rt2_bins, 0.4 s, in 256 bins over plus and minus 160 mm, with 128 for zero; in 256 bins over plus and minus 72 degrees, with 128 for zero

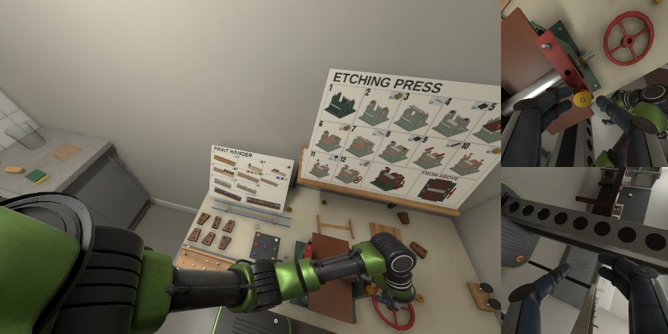R 45 -308 824, -48 82 -31, -41 10 91, 39, tips 0 -29 145, 12 28 146, -12 28 146. L 283 -343 1057, 0 1 -100, -61 -79 -1, 34, tips 0 26 145, 12 -25 146, -12 -25 146. Base. Camera 106 17 1776, 62 17 -77, 26 -97 0

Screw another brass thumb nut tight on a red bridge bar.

0 128 128 128 128 128 128 175 128 128 128 128 128 128 128 128 128 129 128 126 128 128 170 188 128 128 128 128 128 128 128 128 128 128 128 128
